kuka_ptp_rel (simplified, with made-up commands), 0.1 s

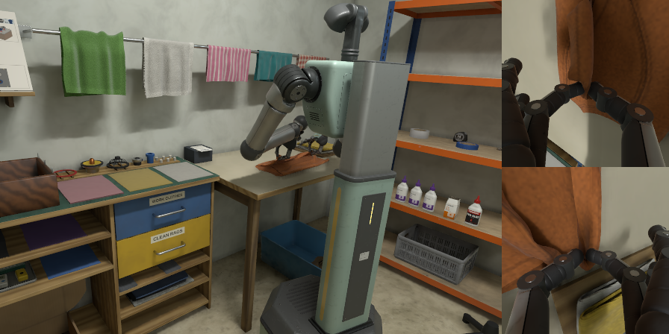R joints 25 -8 41 91 -56 -85 -1, 638 -327 801, 49 16 -85, 82 25 52, 1, tips 0 -11 143, 23 77 145, 0 7 145, -23 87 142. L joints 32 13 -68 109 11 -106 72, 496 -6 829, 49 17 -86, -82 -26 -51, 0, tips 0 11 144, 23 -78 145, 0 -7 144, -23 -78 145. Torso joints 716. Base. Camera -973 927 1286, 85 -44 -29, -45 -89 6

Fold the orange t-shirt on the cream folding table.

R: PTP_REL {A1 -0.06, A2 -0.42, A3 1.06, A4 0.08, A5 -0.81, A6 0.30, A7 -0.55}
R: GRIP(0.0)
L: PTP_REL {A1 0.76, A2 0.51, A3 -2.59, A4 0.00, A5 -0.07, A6 0.35, A7 2.49}
L: GRIP(0.0)
